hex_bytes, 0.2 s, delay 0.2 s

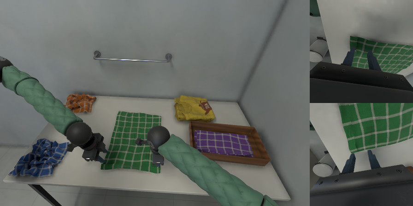R 28 678 397, 3 99 15, 2 -15 99, 38. L -235 677 411, 21 97 14, 5 -15 99, 38. Base. Camera 745, 1 64 77, 100 -2 0

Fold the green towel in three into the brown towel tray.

81192A83C8886D88039D880B9308398857F87E39DA800800800
